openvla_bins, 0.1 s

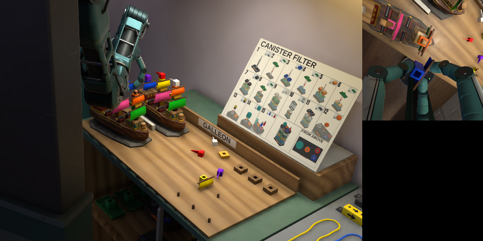R -168 -114 1583, 7 86 50, 71 31 -63, 29, tips 0 -26 153, 19 11 151, -18 10 151. Base. Camera 1705, 6 -88 -48

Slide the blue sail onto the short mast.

116 119 143 128 126 127 24 128 128 128 128 128 128 128 128 128 128 128 128
